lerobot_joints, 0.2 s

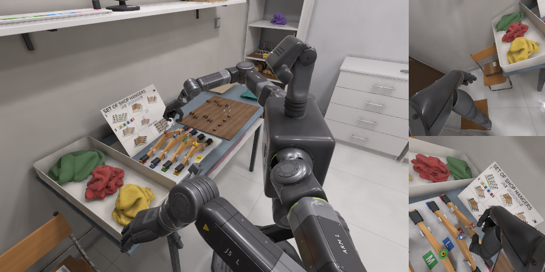R joints 109 66 -107 107 67 -58 49, 527 -320 194, 0 -1 -100, 100 1 0, 10, tips 17 30 106, 18 65 108, 7 44 74, -10 40 66, -21 39 60. L joints 66 101 -42 131 87 -71 36, 355 382 294, 0 0 -100, -100 0 0, 96, tips 15 12 123, 21 -106 124, 4 -106 125, -13 -107 122, -28 -104 102. Torso joints 251. Base. Camera 186 653 806, 15 -81 -57, -98 -18 0
{"right_j1.pos": 108.6, "right_j2.pos": 65.7, "right_j3.pos": -107.3, "right_j4.pos": 107.1, "right_j5.pos": 67.0, "right_j6.pos": -57.7, "right_j7.pos": 49.0, "right_grip.pos": 10, "right_thumb_x.pos": 17.2, "right_thumb_y.pos": 29.7, "right_thumb_z.pos": 106.2, "right_index_x.pos": 17.6, "right_index_y.pos": 65.0, "right_index_z.pos": 107.8, "right_middle_x.pos": 6.6, "right_middle_y.pos": 44.0, "right_middle_z.pos": 73.7, "right_ring_x.pos": -10.0, "right_ring_y.pos": 40.3, "right_ring_z.pos": 65.9, "right_little_x.pos": -21.1, "right_little_y.pos": 39.1, "right_little_z.pos": 59.8, "left_j1.pos": 65.9, "left_j2.pos": 101.0, "left_j3.pos": -42.0, "left_j4.pos": 131.2, "left_j5.pos": 86.5, "left_j6.pos": -70.6, "left_j7.pos": 35.8, "left_grip.pos": 100, "left_thumb_x.pos": 15.1, "left_thumb_y.pos": 12.0, "left_thumb_z.pos": 123.1, "left_index_x.pos": 21.1, "left_index_y.pos": -105.7, "left_index_z.pos": 124.2, "left_middle_x.pos": 4.0, "left_middle_y.pos": -106.2, "left_middle_z.pos": 125.3, "left_ring_x.pos": -12.5, "left_ring_y.pos": -106.9, "left_ring_z.pos": 121.5, "left_little_x.pos": -28.1, "left_little_y.pos": -104.4, "left_little_z.pos": 102.2, "t1.pos": 250.8, "forward.pos": 0.0, "left.pos": 0.0, "turn_left.pos": 0.0}

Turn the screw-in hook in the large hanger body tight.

{"right_j1.pos": 106.6, "right_j2.pos": 67.5, "right_j3.pos": -105.3, "right_j4.pos": 101.4, "right_j5.pos": 84.2, "right_j6.pos": -49.2, "right_j7.pos": 16.0, "right_grip.pos": 11, "right_thumb_x.pos": 17.0, "right_thumb_y.pos": 29.4, "right_thumb_z.pos": 106.2, "right_index_x.pos": 17.0, "right_index_y.pos": 64.4, "right_index_z.pos": 107.5, "right_middle_x.pos": 6.6, "right_middle_y.pos": 44.0, "right_middle_z.pos": 73.8, "right_ring_x.pos": -10.2, "right_ring_y.pos": 40.4, "right_ring_z.pos": 65.0, "right_little_x.pos": -20.8, "right_little_y.pos": 39.1, "right_little_z.pos": 59.9, "left_j1.pos": 65.9, "left_j2.pos": 101.0, "left_j3.pos": -42.0, "left_j4.pos": 131.2, "left_j5.pos": 86.5, "left_j6.pos": -70.7, "left_j7.pos": 35.8, "left_grip.pos": 100, "left_thumb_x.pos": 15.1, "left_thumb_y.pos": 12.0, "left_thumb_z.pos": 123.1, "left_index_x.pos": 21.1, "left_index_y.pos": -105.7, "left_index_z.pos": 124.2, "left_middle_x.pos": 4.0, "left_middle_y.pos": -106.2, "left_middle_z.pos": 125.3, "left_ring_x.pos": -12.5, "left_ring_y.pos": -106.9, "left_ring_z.pos": 121.5, "left_little_x.pos": -28.1, "left_little_y.pos": -104.4, "left_little_z.pos": 102.2, "t1.pos": 250.7, "forward.pos": 0.0, "left.pos": -0.2, "turn_left.pos": 0.0}
